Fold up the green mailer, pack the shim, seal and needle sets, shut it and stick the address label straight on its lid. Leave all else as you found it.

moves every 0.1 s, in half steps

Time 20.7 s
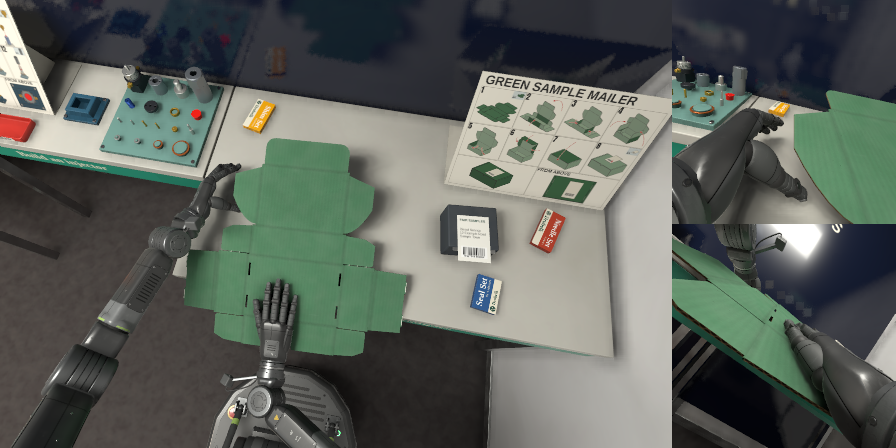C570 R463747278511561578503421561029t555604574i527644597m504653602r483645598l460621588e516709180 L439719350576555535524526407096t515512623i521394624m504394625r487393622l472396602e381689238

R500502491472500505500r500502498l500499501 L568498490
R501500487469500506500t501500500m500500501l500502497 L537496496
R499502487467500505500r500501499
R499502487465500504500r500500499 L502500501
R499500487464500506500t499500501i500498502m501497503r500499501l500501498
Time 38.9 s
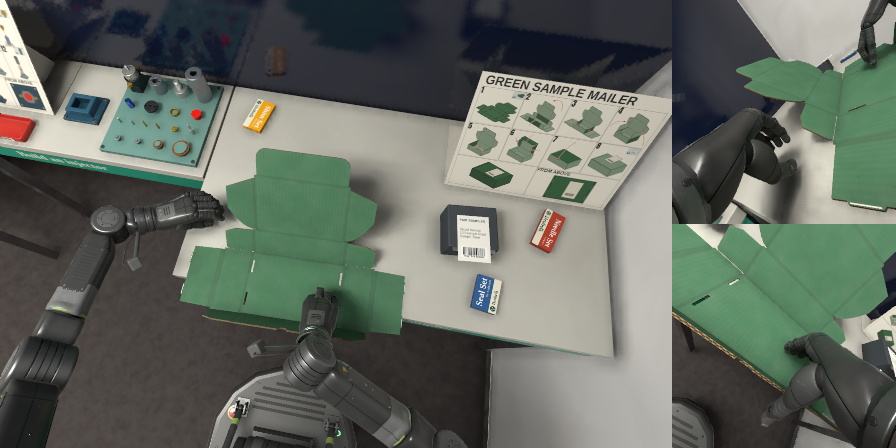C570 R488723267500600491508509599096t515487623i521606624m504606625r487607622l473601604e547692200 L425720329555581518423558474026t515473624i521433625m504431625r488433622l472431609e368680242

R500528504484500502500t501501500 L559498489502504495500t500495499i500502500m500501500r500502500l500502500
R503528499484500502500e496496509 L538502493t501484495i500508498m500505499
Lt500501501i500501500m500503500
R503530497489500500500t502505502m501502502 Lt501493498i500505499m500503499
Rt501506502 Lt499509503i500496501m500500501
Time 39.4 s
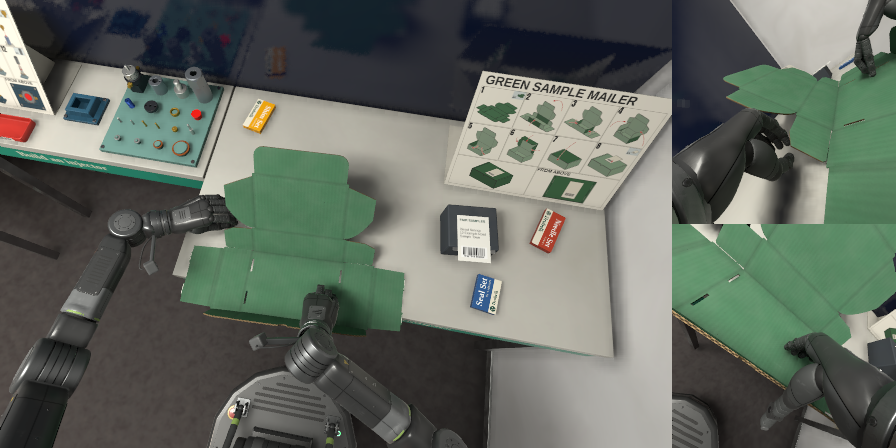C570 R488723268499599488509512599096t515485622i521606624m504604624r487607622l473601604e547691202 L433720326557580518424560476013t516465623i521438624m504435625r488435622l472433609e372681242

Rt501506502 Li500497501
Rt501506502m501504502
Rm501505503 L502500505
Rm501506503
Rt501505501
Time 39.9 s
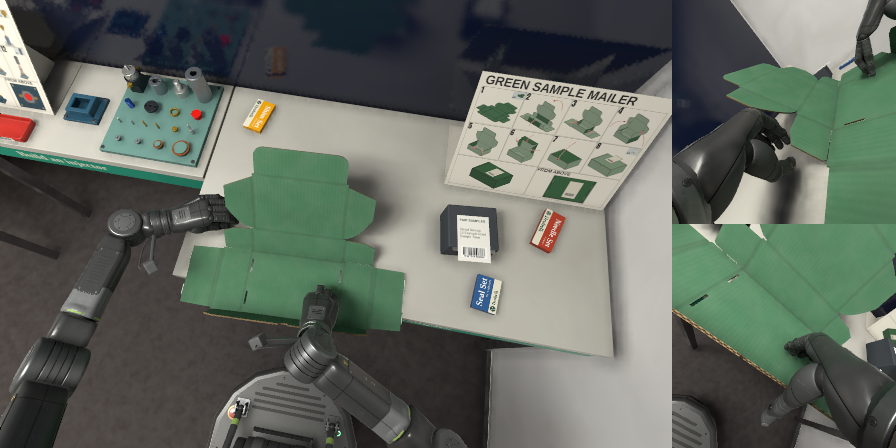C570 R488723268499599488509512599096t515488623i521606624m504603625r487607622l473601604e547691202 L433719327557580518424560476020t515470624i521435625m504435625r488435622l472433609e372681242

Rt501503500m501507501
Rt501502500m501508501
Rt501500500m501508500
Rt501498499m501509500
Rt500495498m501510500
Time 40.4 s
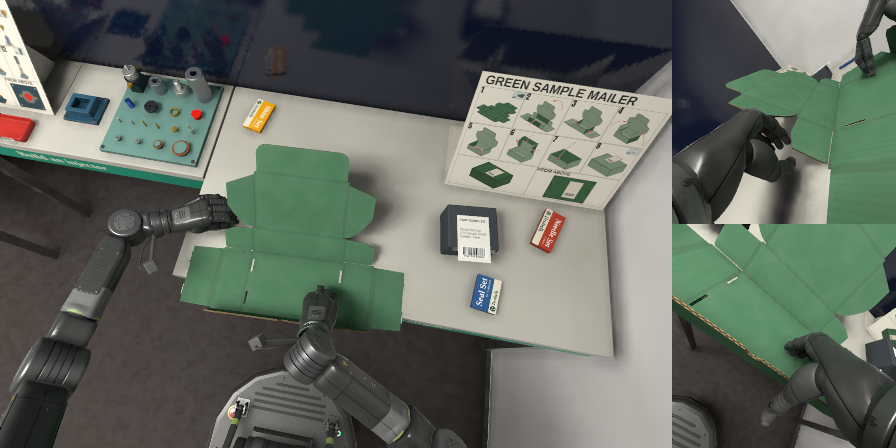C570 R488723268499599489509511599096t516488622i521606624m504603626r487607622l473601604e547691202 L433720327557580518424560476020t515470624i521435625m504435625r488435622l472433609e372681242

Rt500499499i500498501m501508500r500497500l499501499 L500500500
R502532496t499500500 L499500473501502498500e468510473
R503532499t499504502m501503500r500498500l499500500 L496498439502502495500e445522445
R503530499t500509504i500497501m500501500r500495500l499499500 L496498420501502494500e440526428
R502530501t500520506i499491502m500497501r500494500l500499501 L498502414501502494500e445524426
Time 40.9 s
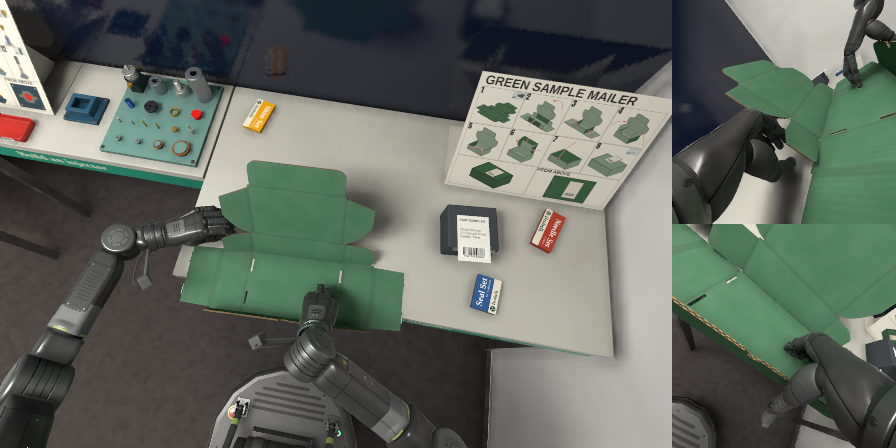C570 R488724269500599489509511599096t515487622i521604625m504601624r487604622l473599605e546691202 L432718318560578519425563477021t515470624i521433626m504435625r488435622l472433609e362685233

R504530502t501532505i499484503m500494502 L506502417501502494500i500502500e454520432
R504528500t501540501i499480503m501492502 L515498421501500494500e459514434
R503530497t501532499i500482503m501495502 L532496427501498498500i501501500
R505532498t501522494i500481500m501494500r500496500l500497501 L550496435498498504500t500502500i501498500m500499500r500499500l500499500
Rt503529486i500464494m501474497r500491500l500493503 L560492457494500515500i501497500
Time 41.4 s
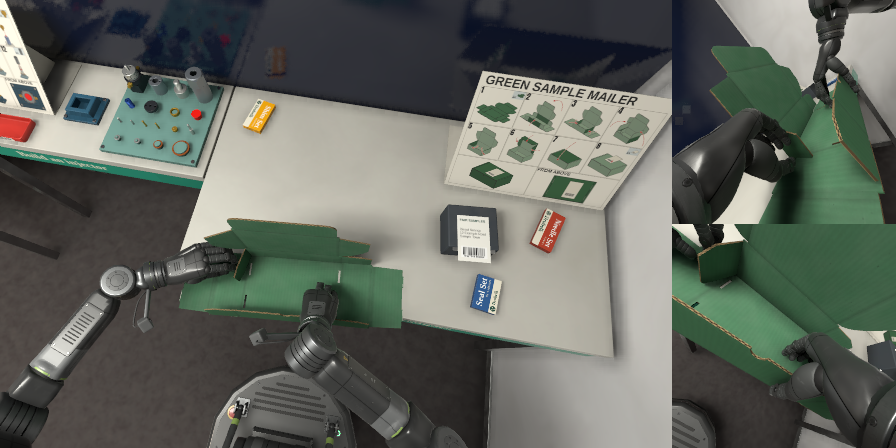C570 R487724271498599489509511599054t515524627i520593627m504592625r487597622l473597606e546691203 L438718295561577520427564476020t515471624i521437625m504435625r488435622l472433609e352688217

R505534498t502524490i500467495m500476498r500488500l500491503 L563488482491502525500i501496500r500498500l500498500
R504534500t501513494i500473497m500488499r500493500l500494502 L559482500491502531500i500497500m500498500
R504532500t500491501i500494500m500510502r500499500l500499500 L554484506490504533500t500502500i500498500m500497500r500498500l500498500
Rt500477501i501511501m500519502r500504500l500504499 L553486514491504531500m500496500
Rt500477500i501515501m500518501l500503499 L550494520490504528500t501502500i500498500r500498500l500498500
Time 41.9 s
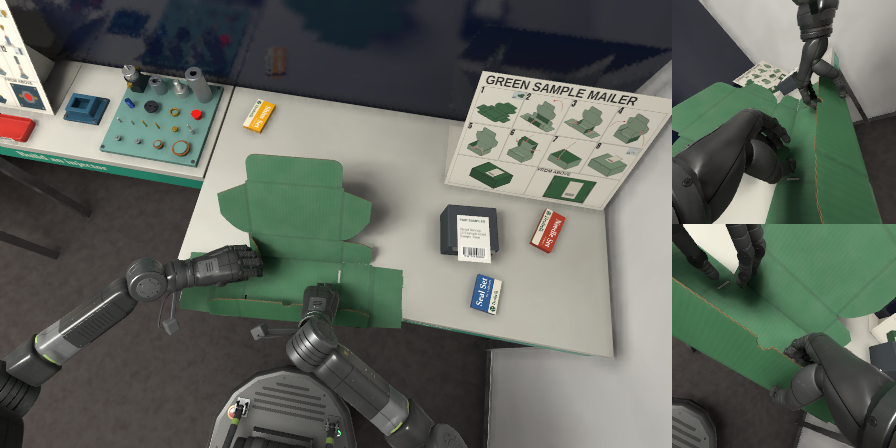C570 R488724273498599488509512599039t515522624i520576624m504575625r487588622l472590609e545691204 L451715292541590513414543475025t514473624i521433625m504433625r488433622l472431609e353677233

Rt500480499i501518501m500516501l500502500 L542502525492506523500t501502500r500497500e547482558
Ri501520500m500515501 L535510530495506515500t500502500i500498500m500499500r500496500l500498500
Rt500494500i501521500m500515501 L529514534498508510500r500496500
Ri501523499m499515501 L527516534497508507500t500501500
Rt499500500i501524499m499514501 L518510523498504505500
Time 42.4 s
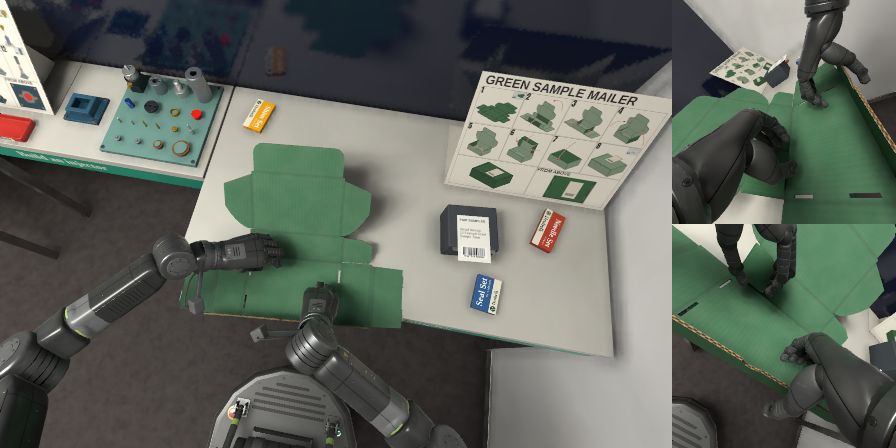C570 R487724271498599487508513599072t515497624i520580625m504588624r487591622l472593608e546691204 L460717299526596506406527479030t515476624i521430625m504430625r488429621l472428609e366675245

Rt499502500i502526498m499513501 L506504507r500501500
Rt500503500i502527497m500513501 L481488474500504500500
Rt500504500i502529496 L457470444500508500500t500501500i500499500m500499500r500501500l501498500
R506534501i502531495 L445444450499512497500
Rt500503500i503532494 L447424470500514496500t500502500i500498500m500498500r500498500l500497500
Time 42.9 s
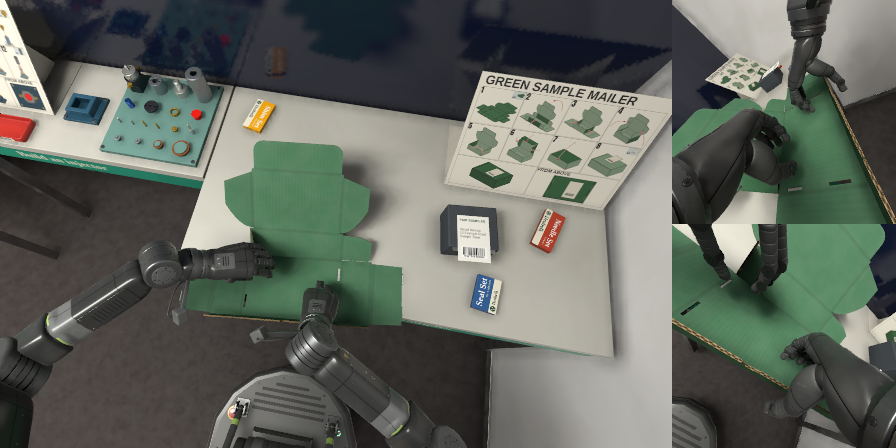C570 R487724271498599488508512599073t515501624i520584626m504594625r487591622l472593608e546691204 L455713292525597505405526483031t515476624i521430625m504430625r488429621l473427609e357672241

Rt500503500i502521496 L448436484500510489500t500503500i500497500m500497500r500497500
Rt500509501i500499500m500497501r500497500l500497501 L447462481500506480500m500498500
Ri499481503m499498502 L447486477501504477500t500505500i500496500m500496500r500496500l500496500
Ri499481503m499499503r500497500l500497501 L450494476501502477500t500502500i500498500m500498500r500498500l500498500
Rt500505500i499482502m500500502r500498500l500498501 L452498475501500477500t500505500i500495500m500495500r500495500l500495500
